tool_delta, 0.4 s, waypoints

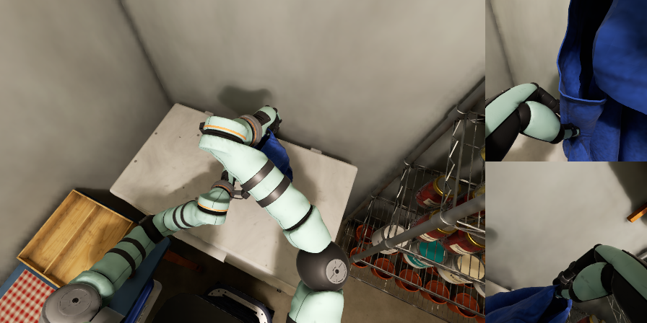R 21 511 363, 18 96 22, 65 -28 71, 0, tips 10 33 105, 19 42 105, 1 42 106. L -46 708 347, 60 72 34, 37 12 -92, 0, tips 12 -31 105, 18 -43 106, 2 -39 106. Base. Camera 966, -7 88 48, 100 8 0

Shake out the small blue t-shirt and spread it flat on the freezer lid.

R479510484497503490500t505523491i497486493m503490495 L513477465498492521500t503478490i498515493m503507496 B500500500
